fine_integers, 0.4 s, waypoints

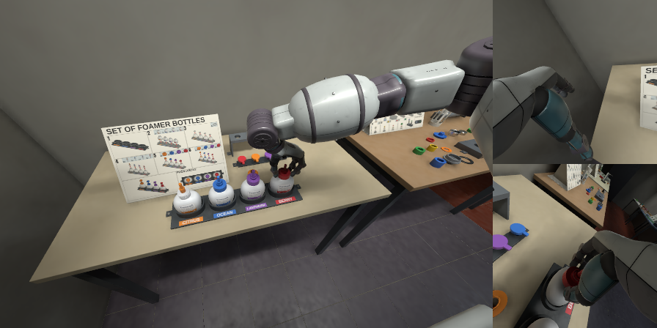R 603 -272 119, -1 0 -100, 4 -100 0, 43, tips 24 25 153, 34 88 154, 8 87 154. L 604 461 402, -1 0 -100, -73 -68 1, 119, tips 21 14 152, 30 -130 154, 6 -130 154. Base. Head -14 44. Camera 215 -20 578, 70 -18 -69, -25 -97 0
60297,-27173,11904,31378,566,-115,4258,2379,2475,15329,3358,8802,15421,835,8744,15424,60386,46063,40158,28754,-12528,-166,11900,2139,1356,15192,2992,-12961,15359,576,-13013,15447,0,0,0,-2512,7607

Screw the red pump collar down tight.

60317,-27171,12069,31372,586,-127,4809,2371,2204,15323,3341,9192,15457,836,9167,15414,60419,46059,40144,28753,-12528,-170,11900,2136,1352,15193,2991,-12958,15360,575,-13009,15449,-3,15,2,-2507,7606
